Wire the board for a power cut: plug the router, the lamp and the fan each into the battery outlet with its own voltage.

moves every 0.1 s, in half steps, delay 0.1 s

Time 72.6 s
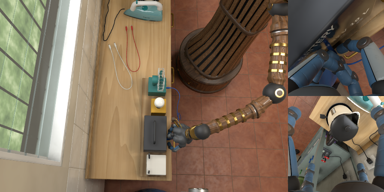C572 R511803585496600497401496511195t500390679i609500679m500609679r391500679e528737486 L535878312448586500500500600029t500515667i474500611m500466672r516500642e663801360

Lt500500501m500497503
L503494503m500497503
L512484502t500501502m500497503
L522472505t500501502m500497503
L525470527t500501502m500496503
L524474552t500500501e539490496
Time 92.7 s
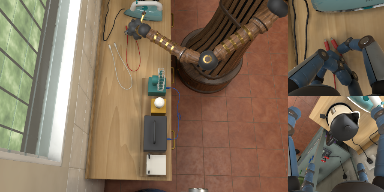C572 R510803585496600497401496511195t500390679i609500679m500609679r391500679e528737486 L474882501469578554587500550015t500518664i474500611m500483676r517500642e585813410

L503510499
L506506500
L513502504t500501501
L521498507
L531498510e508500488
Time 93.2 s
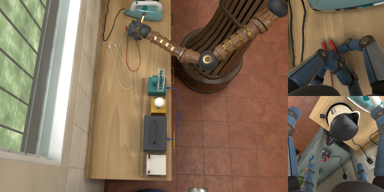C572 R510803585496600497401496511195t500390679i609500679m500609679r391500679e528737486 L475885502469578554587500550018t500518664i474500611m500480679r517500642e585815410

L537498516t500500501e509500486
L537498516e510504488
L530494512t500501502e509504492
L517484507e501496496
L504468499t500501502e495486494
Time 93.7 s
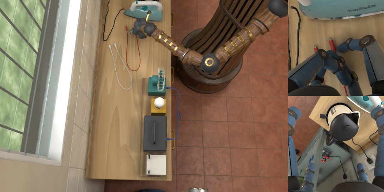C572 R510803585496600497401496511195t500390679i609500679m500609679r391500679e528737486 L483884505468578554586500550019t500519666i474500611m500480679r517500642e589815406

L505436491t500501502e497472482
L514408481t500501502e501458469
L520394471t500501502e508452461
L519400466t500501500e510456463
L514440477t500500499
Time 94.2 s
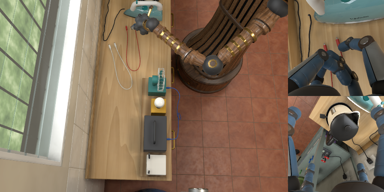C572 R510803585496600497401496511195t500390679i609500679m500609679r391500679e528737486 L485866502468578554586500551021t500521670i474500611m500480679r517500642e589806399

L507480492t500501499
Lt500500499
Lt500500499
Lt500499498
Lt500499498
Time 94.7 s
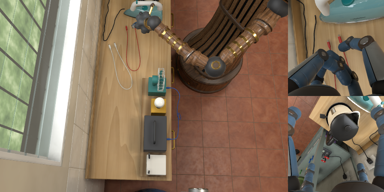C572 R510803585496600497401496511195t500390679i609500679m500609679r391500679e528737486 L486858499469578554586500550021t500521668i474500611m500480679r517500642e590803396

L503496497500502500500t500492495i541500560m500506487r454500537
L504492495500504500500t500498496i619500574m500501485r377500539
L505490491500506500500t500503497i663500542m500493492r345500504
L507490492500506500500i631500495m500495494
L507488492500506500500
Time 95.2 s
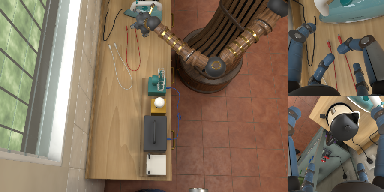C572 R510803585496600497401496511195t500390679i609500679m500609679r391500679e528737486 L487857497471578555588500547020t500519663i604500683m500480666r385500678e591802396

L507488492
L505490491500504500500t500500499i512500491r495500496
L507490492500506500500t500500501
L505488491500506500500t500501500
L505488491500506500500
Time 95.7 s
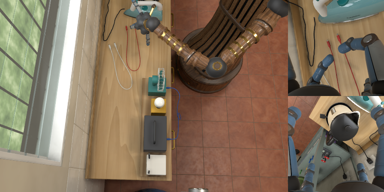C572 R510803585496600497401496511195t500390679i609500679m500609679r391500679e528737486 L488854495473578556590500543022t500521663i644500659m500479663r354500657e591801394

L506492494500504500500
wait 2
L503498499
hold
Li501500499r499500499
Li488500509r506500505
hold
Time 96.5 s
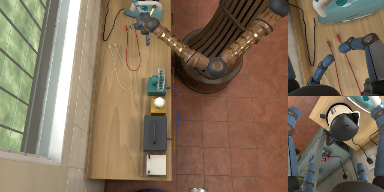C572 R510803585496600497401496511195t500390679i609500679m500609679r391500679e528737486 L488853494475578557591500541023t500522663i646500657m500479663r354500657e592801394

Li488500509r506500505
Li487500508r505500503
Li487500508
Li487500507r504500502
Li487500507r505500503
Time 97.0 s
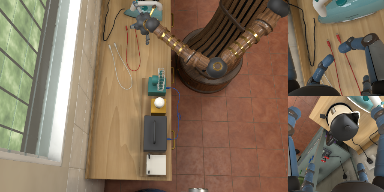C572 R510803585496600497401496511195t500390679i609500679m500609679r391500679e528737486 L488853494475578557591500541023t500522663i626500671m500479663r363500664e592801394

Li486500506r506500503
Li486500506r505500503
Li486500505r503500502
Li486500504
Li486500504
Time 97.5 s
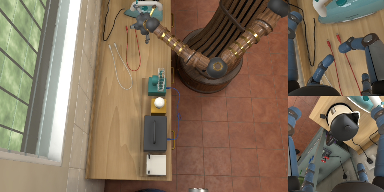C572 R510803585496600497401496511195t500390679i609500679m500609679r391500679e528737486 L488853494475578557591500541023t500522663i606500681m500479663r370500668e592801394

Li486500503r511500506
Li485500503r513500507
Li485500502r513500507
Li485500502r514500506
Li485500501r514500505
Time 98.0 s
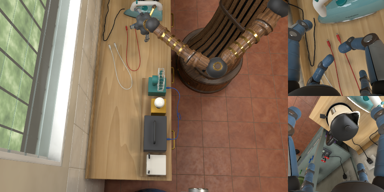C572 R510803585496600497401496511195t500390679i609500679m500609679r391500679e528737486 L488853494475578557591500541023t500522663i583500686m500479663r382500675e592801394

Li485500500r514500505
Li485500500r514500504
Li486500499r514500504
Li486500499r514500503
Li486500498r514500502
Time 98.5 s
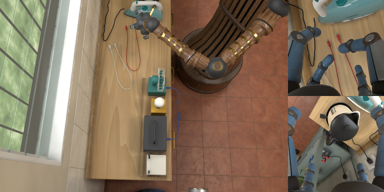C572 R510803585496600497401496511195t500390679i609500679m500609679r391500679e528737486 L488853494475578557591500541022t500521663i560500687m500479663r403500682e592801394

Li486500497r514500502
Li486500497r514500501
Li486500496r514500501
L502502501i487500496r514500500
L499508502i487500495r514500500
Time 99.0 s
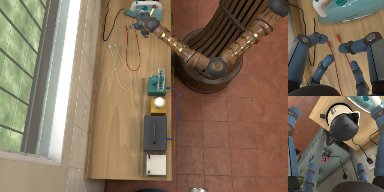C572 R510803585496600497401496511195t500390679i609500679m500609679r391500679e528737486 L488853494475578557591500541023t500522663i539500683m500479663r425500685e592801394

L497516501i487500495r514500499
L497520501i487500494r514500499e495506509
L497524503i488500494r514500498
L495524503i488500493r514500497
L495524503i488500493r514500497
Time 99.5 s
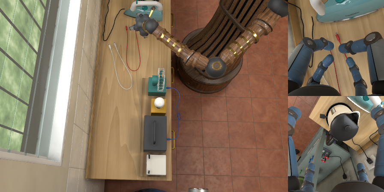C572 R510803585496600497401496511195t500390679i609500679m500609679r391500679e528737486 L487858495475578557591500541023t500522663i519500674m500479663r447500684e591803395

L497522503499502502500i489500493r513500496
L497524503i489500492r513500496
L496524501i489500492r513500495
L496524501i490500491r513500495
L496524501i490500491r512500494e494508511
